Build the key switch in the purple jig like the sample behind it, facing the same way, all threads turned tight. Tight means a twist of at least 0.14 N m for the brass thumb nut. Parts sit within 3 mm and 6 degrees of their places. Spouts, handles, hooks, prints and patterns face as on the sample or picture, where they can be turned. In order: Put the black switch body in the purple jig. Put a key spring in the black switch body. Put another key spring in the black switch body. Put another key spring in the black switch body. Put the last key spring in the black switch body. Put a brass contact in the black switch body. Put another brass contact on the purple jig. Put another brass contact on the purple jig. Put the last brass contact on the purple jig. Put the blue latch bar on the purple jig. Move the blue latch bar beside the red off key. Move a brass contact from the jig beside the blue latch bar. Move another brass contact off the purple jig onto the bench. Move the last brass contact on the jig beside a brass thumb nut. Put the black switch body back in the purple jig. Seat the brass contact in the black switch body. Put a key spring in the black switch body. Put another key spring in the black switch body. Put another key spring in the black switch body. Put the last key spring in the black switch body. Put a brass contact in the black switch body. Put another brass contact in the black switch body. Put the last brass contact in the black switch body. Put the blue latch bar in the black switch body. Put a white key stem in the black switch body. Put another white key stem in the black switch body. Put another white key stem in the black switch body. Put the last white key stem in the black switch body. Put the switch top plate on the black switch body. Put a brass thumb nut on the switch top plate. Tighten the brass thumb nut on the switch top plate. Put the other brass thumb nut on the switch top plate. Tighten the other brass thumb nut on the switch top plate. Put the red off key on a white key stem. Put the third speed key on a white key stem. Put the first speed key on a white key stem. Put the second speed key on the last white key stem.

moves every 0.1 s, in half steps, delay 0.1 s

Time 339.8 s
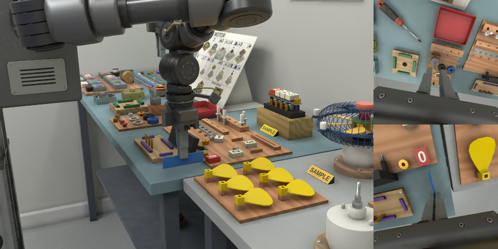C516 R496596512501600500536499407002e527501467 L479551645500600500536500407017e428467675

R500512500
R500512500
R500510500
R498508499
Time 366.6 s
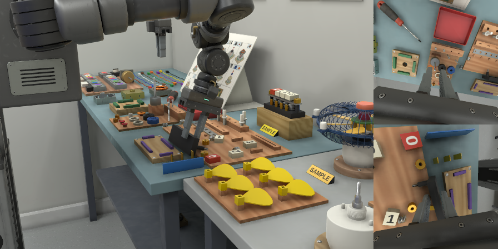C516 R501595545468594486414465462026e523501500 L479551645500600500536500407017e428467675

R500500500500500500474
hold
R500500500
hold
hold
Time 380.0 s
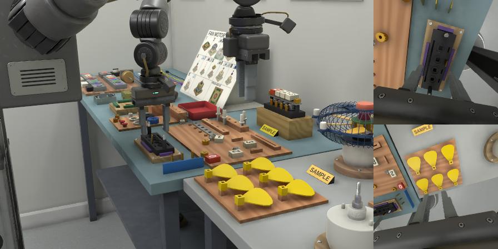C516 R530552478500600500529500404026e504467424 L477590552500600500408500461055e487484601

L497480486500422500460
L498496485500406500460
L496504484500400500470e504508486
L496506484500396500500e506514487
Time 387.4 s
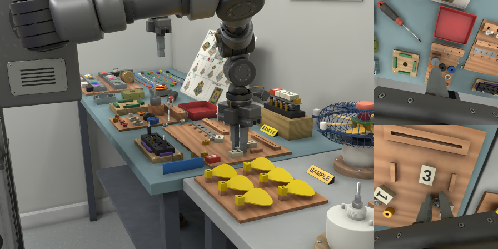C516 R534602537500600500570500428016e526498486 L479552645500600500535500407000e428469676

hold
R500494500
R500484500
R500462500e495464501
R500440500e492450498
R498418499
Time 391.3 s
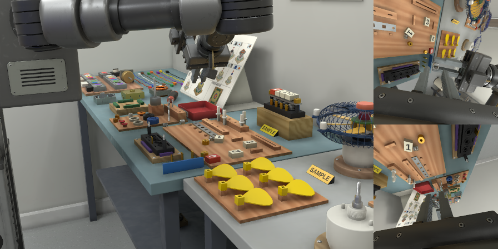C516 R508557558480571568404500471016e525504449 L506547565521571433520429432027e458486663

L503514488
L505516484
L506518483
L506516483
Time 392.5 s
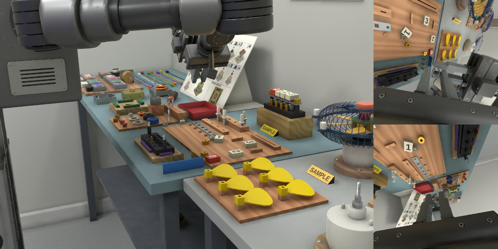C516 R508557558480571568404500471016e525504449 L508553559521571432520429432017e463490660

hold
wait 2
R500500500500500500511
hold
hold
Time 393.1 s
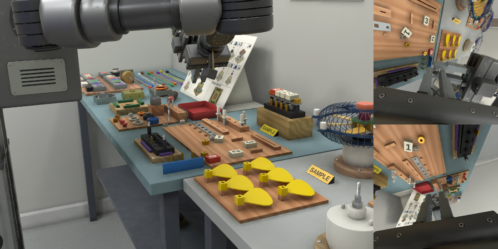C516 R508557558480571568404500471022e525504449 L508553559521571432520429432016e463490660

hold
R500496496
R501490491
R504480482
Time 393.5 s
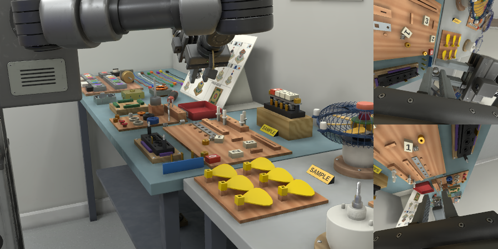C516 R508556558480571568404500471027e525504449 L508553560521571433521429432016e463490660

R507472474
R509464466
R510462464
R510466469e487474468
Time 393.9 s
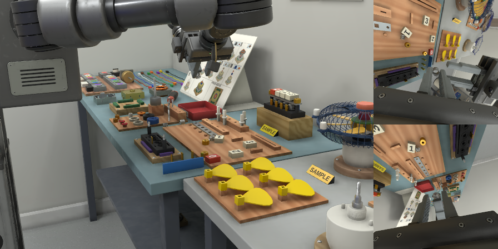C516 R510550552480571568404500471027e523501444 L508553559521571433520429432016e463490660

R506476478
R504486486
hold
hold
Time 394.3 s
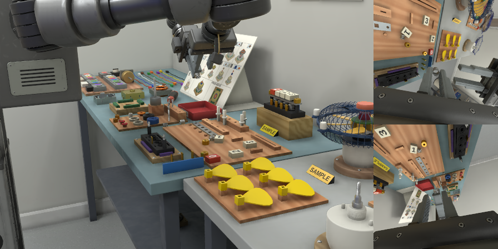C516 R511546548480571568404500471027e521497439 L508553559521571433520429432016e463490660

hold
R506502483490500497500 L497494498507500504500
R511506460476500493500 L489490495517500506500
R520510425456500487500 L473490491541500513500e530406424
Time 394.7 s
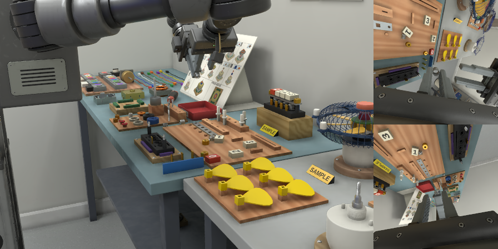C516 R512546546481574565404500471027e521496438 L507552559519573435522432430016e463489659

R527514395439500481500 L456496487563498520500e542372369
R535514374429500478500e483400539 L446506486580496526500e548364318
R537512363425500478500e476388546 L439518484585496526500
R538508364437500480500e464390532 L441538481569496521500
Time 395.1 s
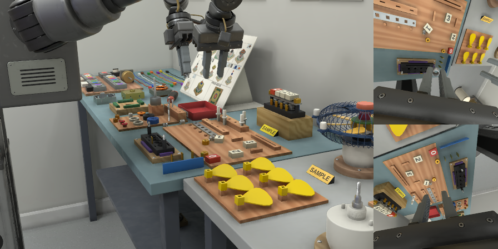C516 R517549525491595529404500471027e519481442 L499553557508596472530471409016e470468637

R538504369451500484500e459408506 L444562480546496514500
R535506374470500491500e462452463 L446586477522496506500
R533506380e467490431 L451598473508496502500
R534508383 L455604470
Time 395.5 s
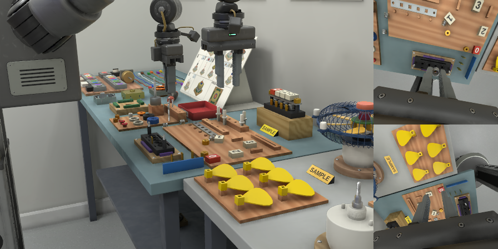C516 R524550499500600501404500471027e512464443 L487566553500600500533500406016e478463607

R531506392498500499500 L459600471500498500500
R522506415 L467594477498498499500
R513502447e479502466 L476578485498498499500
R506500478e487492487 L486558496
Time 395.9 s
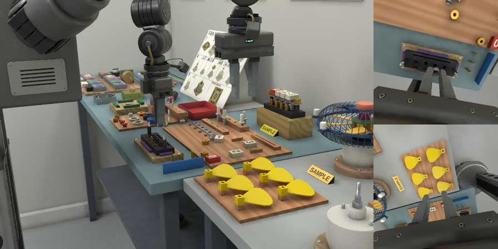C516 R530552479500600501404500471027e506468426 L480586547500600500535500406016e485479598

L495536501
R500498500 L500516500
hold
hold
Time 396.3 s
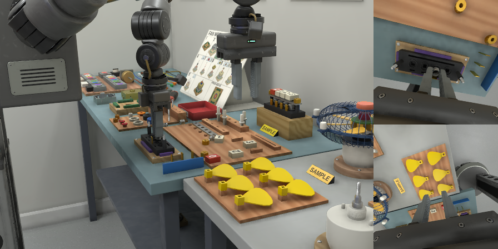C516 R531552478500600500404500471027e504467424 L479592547500600500535500406016e487486596

hold
hold
hold
L500502500
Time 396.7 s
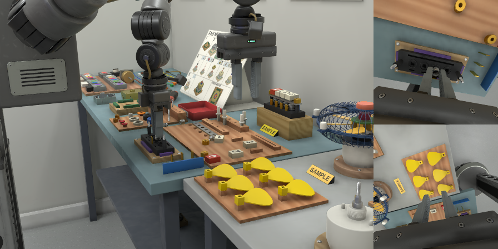C516 R531552478500600500404500471027e504467425 L479592547501600500535500406016e487486596

L500506500
L498510499
L500510500
L500510500
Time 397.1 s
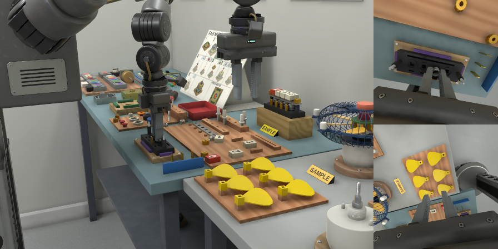C516 R531552478500600500404500471027e504467425 L479594547500600500535500406016e487487595

L499508502
hold
hold
L499502502500500500510
L499502502500500500506
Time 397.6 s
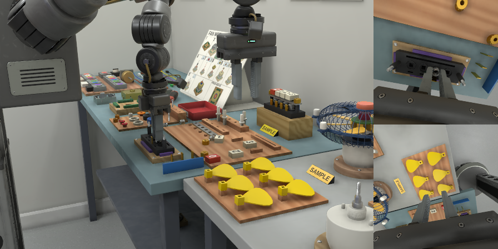C516 R530552478500600500404500471027e504467425 L479595547501600500535500406016e488488595

hold
hold
L500500500
hold
hold
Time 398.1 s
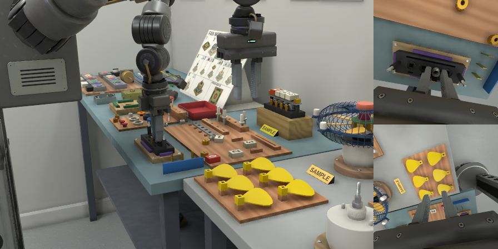C516 R531552478500600500404500471027e504467425 L479595547501600500535500406022e488489595

hold
L500494500
L499484502
L501462505
L504444516500498500500e485446521
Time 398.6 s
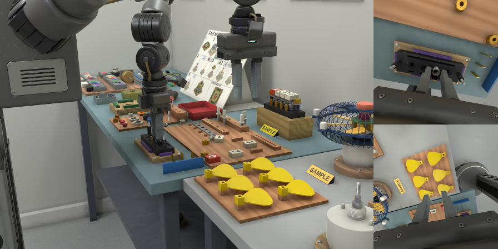C516 R531552478500600500404500471027e504467425 L479593547501600500535500406022e487488595

L509440543
L516450573500498500505
L524474603499496502500
L528498623499494502500
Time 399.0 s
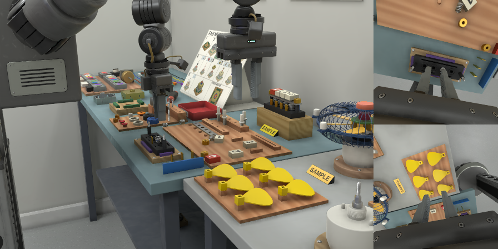C516 R530552478500600500404500471027e504467425 L482582557501600500537500407022e484477605

L529514630
L530520631502496501500e467512611
L531522626503494499500e463512604
L530524624e460514597
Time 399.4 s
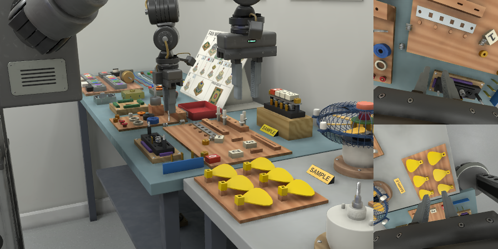C516 R531552478500600500404500471027e504467424 L488585583500600500540500408027e479478629

L524528611500496500500e462520582
L521530592500496500500e469520563
L513526559e481528542
L507520530e492528525
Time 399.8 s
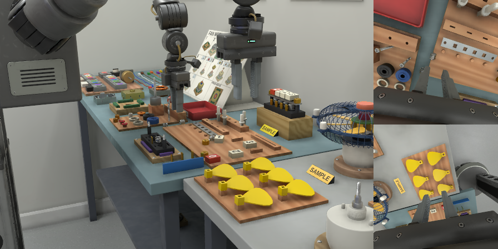C516 R530552478500600500404500471027e504467424 L493590604500600500543500410027e471482646

L503512511e498518511
Le501508503
hold
hold
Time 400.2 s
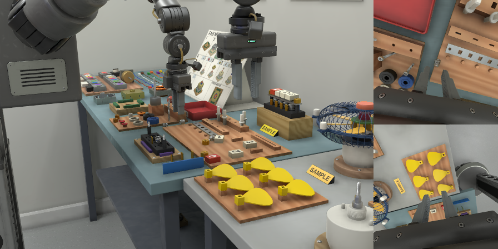C516 R531552478500600500404500471027e504467425 L493592606500600500543500410027e470486650

hold
L499506497
L499516497
L499528497e506536506
L500536500e506548506
